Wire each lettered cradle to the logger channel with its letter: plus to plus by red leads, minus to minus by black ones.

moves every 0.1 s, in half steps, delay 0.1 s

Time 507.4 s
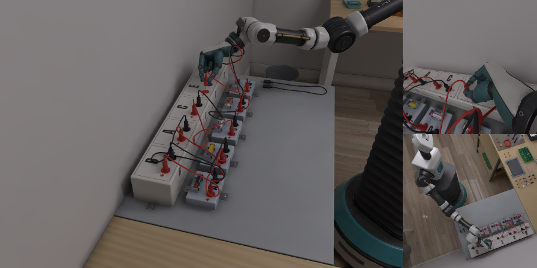C539 R501654516477569431404495527001t515535624i516558626m506545563r490543557l478541551e616634552

hold
R500502500501502494500
R500510500503502490500
R500510500503500490500
R502508499502500496500
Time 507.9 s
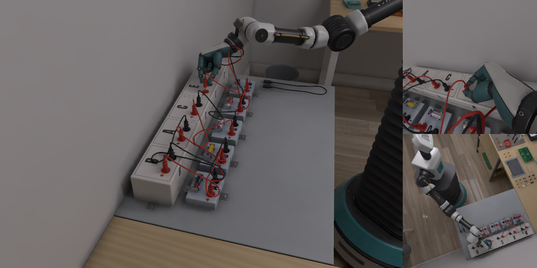C539 R500657517480571432404500528001t515535624i516558626m506545563r490543557l478541551e614631551

R504504499
R506502501
hold
hold
hold
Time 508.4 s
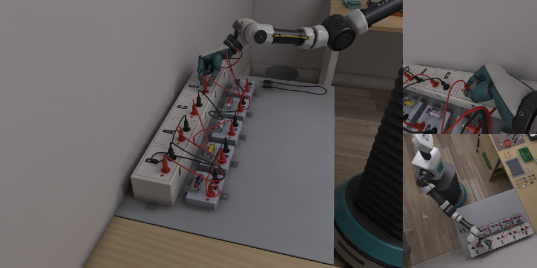C539 R500658517480571433404500528001t515535624i516558626m506545563r490543557l478541551e614631551

hold
hold
R506500498501514502500t502512497i501489497m500499500
R508502497503530500500t502513496i501488496r500500499
R511502495503538500500t502514495i502486495
R510502493500540500500t502516494i503483493
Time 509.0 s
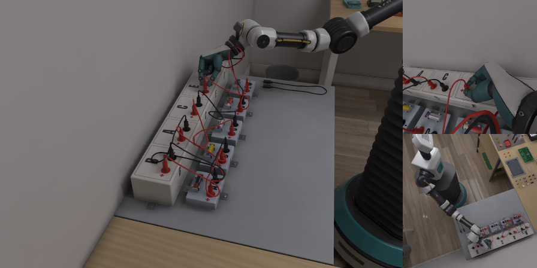C539 R500658517469572438410499544000t516536624i516558626m506545563r490543556l478541551e618636548

R508502494500540500500t502518493i503481492
R506502495500534500500t502521492i503478491
R506502498500508500500t502523491i504477491
R501502502500480500500t503525490i504474489m500501499
R496500505500466500500i498474488
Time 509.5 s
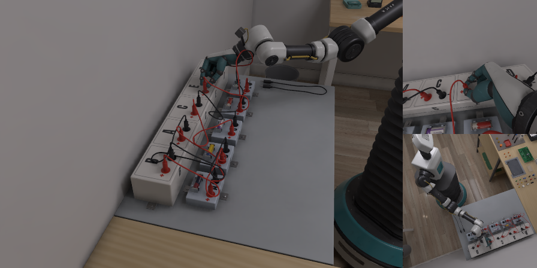C539 R501659516460572443417499556000t515537624i519558627m506545563r490543556l478541551e619638544

R496502505500462500500
R498504501500460500500i505474489
R498502501502462499500
R501502502502474499500
hold
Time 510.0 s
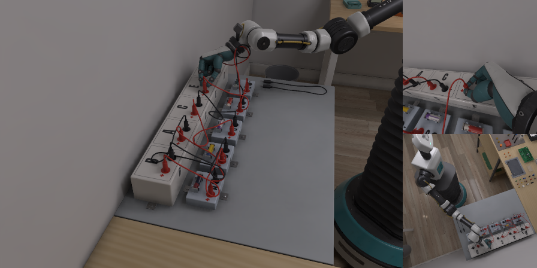C539 R500659517479572434404499529000t516536624i516557626m506546562r490543556l478541551e614631550

hold
hold
R508504501496514508500t503527488i505474488
R513506501493530515500i505473487
R516504498494538512500t503528487
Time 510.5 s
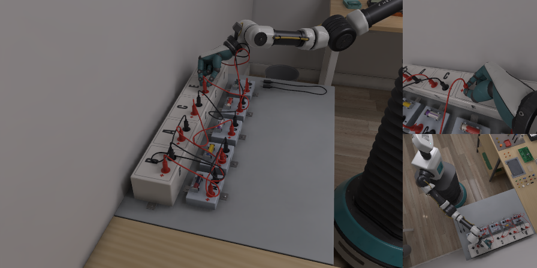C539 R500659517472570434406496535000t516536624i516557626m506546562r490543556l478541551e618637550

R511500495496538505500
R508498494500540503500
R508498494501534502500
R506498498500508500500t503527488
R501500502500480500500
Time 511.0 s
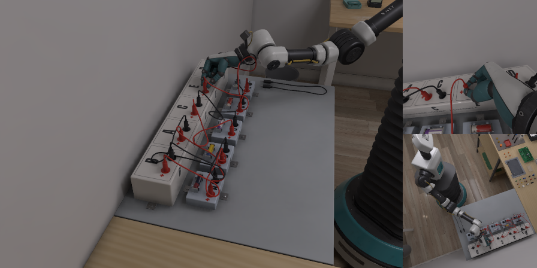C539 R501659516451567444421493561000t516537624i517557626m506546562r490543556l478541551e623642545

R496500505500464500500t503524490i504476489
R496500505500460500500t503521492i503479491r500501499
R497500502500460500500t503524490i504476489
R498500501500464500500t503526489i505474488
R500498500500476500500t502528487i505473487
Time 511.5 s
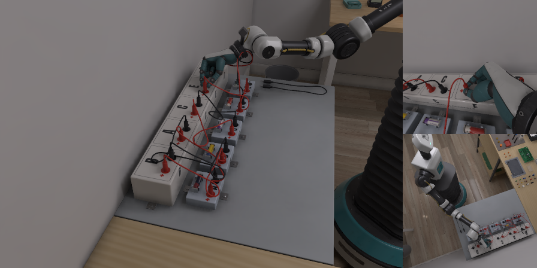C539 R500660517471567432406493532000t517536624i516557626m506546562r490543556l478541551e618637552

hold
hold
hold
Rt501514495i502486495
R502500499t501500500i500499500
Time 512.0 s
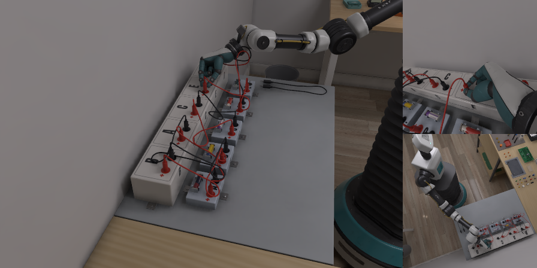C539 R500660517474567430404493528000t516536624i516557626m506546562r490543556l478541551e617636553

R502498499t500498500i500502500
Rt500496500i500504500
R503492498t499492500i499510499m500500502r500499502l500499502
R503486498t498491500i499509499m500498506r500496504l501497503
R505474496t498494500i499505499m500499504r500499505l501498505
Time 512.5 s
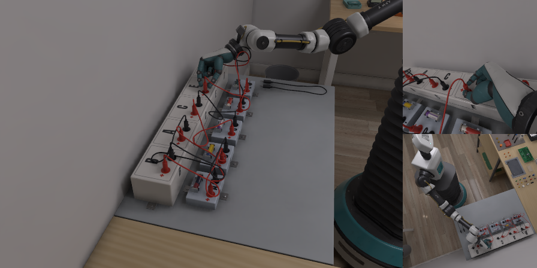C539 R500659517474567431404493528012t516528625i515565626m507545565r490542558l478540553e617635552

R506468495t499500500m500499507r500499503
R506476495i500499500m500501504r500500506
Rm500501504l500500502
Rm500500502r500499504
Rm500500502r500500502l500500502
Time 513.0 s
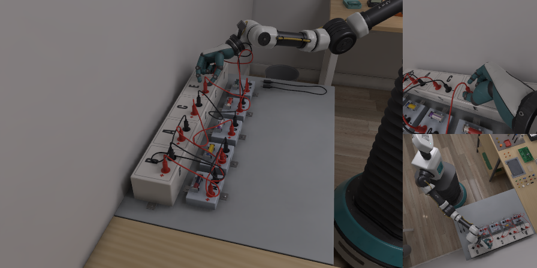C539 R500656516474567430404493528012t515528625i515566625m507544572r490540565l478539558e617635552

hold
Rm500500502l501500502
hold
R504494499l500500501
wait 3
Rt500506500i500495500
R503498500
Ri500495500
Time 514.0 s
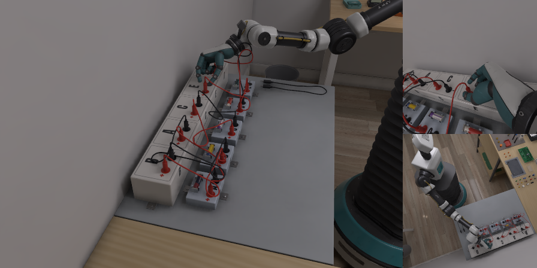C539 R500655516474567430404493528009t515530625i515564626m507544574r490540566l478539560e617635552

Rt500505500i501495500
Rt500505500i501495500
Rt500505500i501495500
Rt500505500i501495500
Rt500502499i500498499
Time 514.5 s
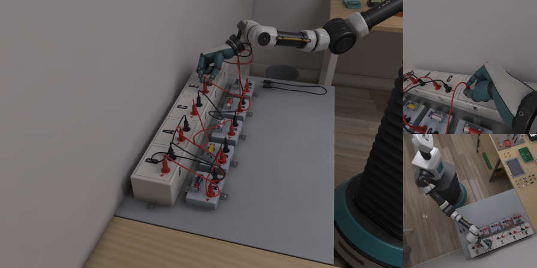C539 R500656516474567430404493528000t515537625i516558626m507544574r490540566l478539560e617635552

R504500499t501511496i502489496m500499499r500500499l501500499
R504506499t502524491i504477491m500500497r500500497l501500497
R504512502500496500500t502527489i504474489
R504518502502490499500t502527488i505474488m500500497r500500497
R502524503502486499500t502528487i505474486m500500497r500500497l501500497
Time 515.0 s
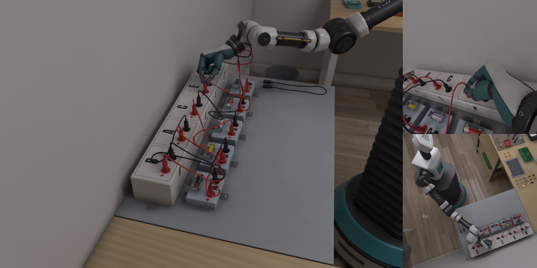C539 R500656516475567430404492527000t517539625i516555626m507544571r490540563l479539557e616634553

R501526502500488497500t502529487i505472486m500500497
R506526501502502496500t501530486i505472485m500500497r500500497
R507522500502514496500t501530485i505471484m500500497r500500497l500501498
R508518494502514499500t501528487i505475487m500500497
Rt500523489i504477488m500500497
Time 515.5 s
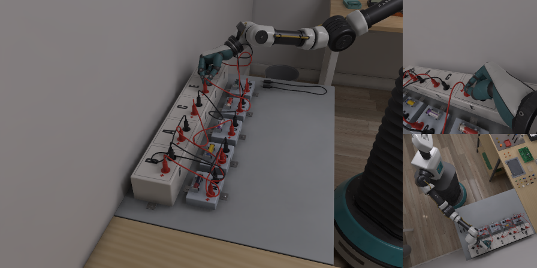C539 R501658518474567430404492528000t518543624i517551625m507544566r491540559l479540553e617635553

Rt500524488i504476487m500501498r499501498l500501499
Rt501525487
Rt501526487i505474486m500501499l500501499
R503510493t500523489i504477488m499500500r500501500
R503498498t498508495i501491495m500499504r500500503l501499503
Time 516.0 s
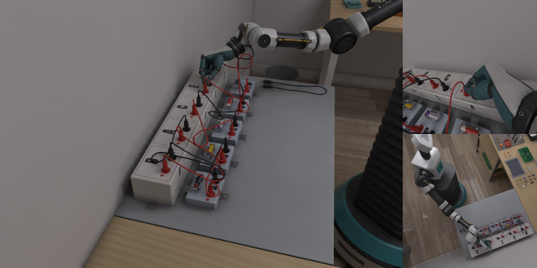C539 R501658518474567431404492528000t518543624i517552625m506545564r490541557l479541552e617636553

R504492505t497490500i499508500m500499507r500499504l500499503
R508488511t497484501i498514501m500499509r500499507l501498507
R511476519l500499505
R513464525r500500504
R515450531m500500502r500500502
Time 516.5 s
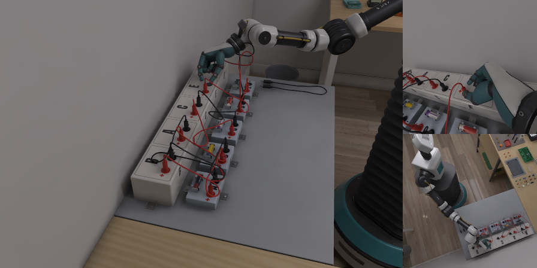C539 R502653522474567431404493528012t515528624i515565626m506544574r490540565l479539559e618638557

R518440539m500500501l500500501
R516444533
R510470517
hold
R503496498
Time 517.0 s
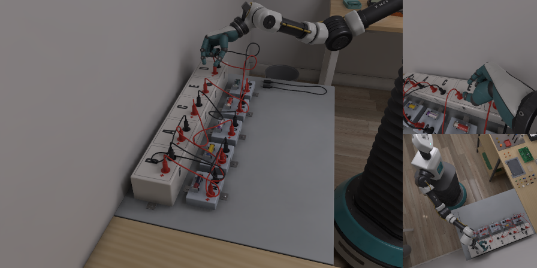C539 R504645527474567431404493528013t515527624i515566626m506544574r490540566l479539560e618638564

hold
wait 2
R503496498
R507496490500498500500 B501499498
R511496475500496500500 B503497493
R515498462500496500500 B505495489
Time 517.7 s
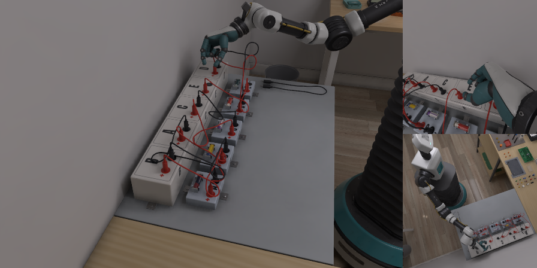C539 R505645527475567431404493528013t515527624i515566626m506544574r490540566l479539560e618638564

R519498452500494500500 B506493485
R524496441500492500500 B507492482
R528496436500492500500 B508491481
R528496433500492500500 B508491481
R527496434500492500500 B508492481
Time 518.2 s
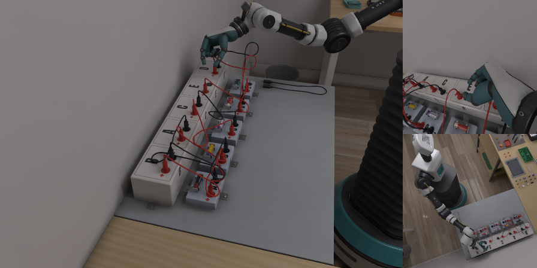C539 R504645527475567431404493528013t515527624i515566626m506544574r490540566l479539560e617641564

R524494441500492500500 B507493482
R523494449500494500500 B506493485
R519496462500494500500 B505495489
R512498479 B503497493
R506496488
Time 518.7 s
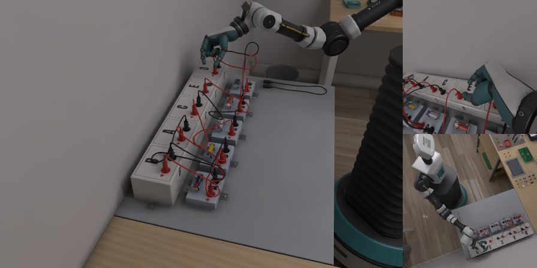C539 R504645528475568431404493528013t515527624i515566626m506544574r490540566l479539560e616643564

hold
hold
hold
hold
R506486501505496494500
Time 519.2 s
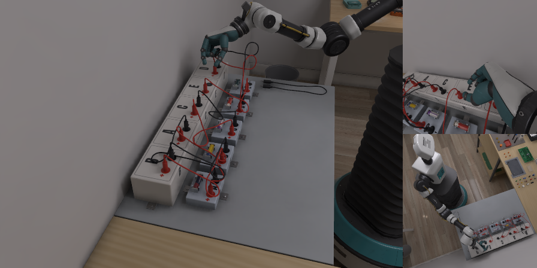C539 R504645527475568431404493528013t515527624i515566626m506544574r490540566l479539560e616643564

R512470503513492488500
R528446512527482483500
R544434520540472481500
R557436528546464489500
R565452529548458498500
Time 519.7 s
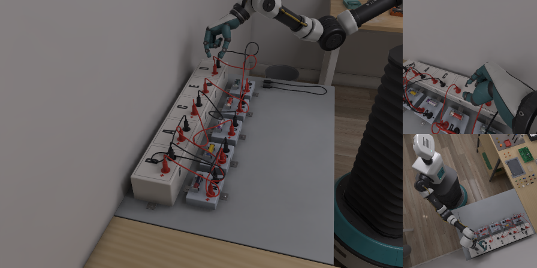C539 R511636531493583445401501513013t515527624i515566626m506544574r490540566l479539560e609634563

R569474531548454502500
R568486530548454505500
R567494528547456508500
R569496527547456511500
R570496526547454513500
